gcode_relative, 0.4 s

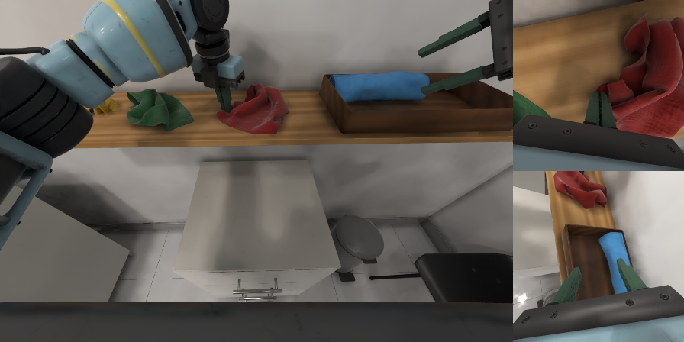R 550 -331 1204, 53 51 -68, 79 1 62, 65. L 631 83 1084, 12 -6 -99, -38 -92 1, 2. Base. Head 0 49. Camera 185 0 1324, 66 0 -75, 0 -100 0

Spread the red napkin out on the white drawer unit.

T1 G91 G1 X-14.9 Y4.8 Z0.9 A3.5 B1.4 C2.0 S68.4
T2 G91 G1 X-0.3 Y-0.2 Z9.0 A0.0 B0.0 C0.0 S2.2
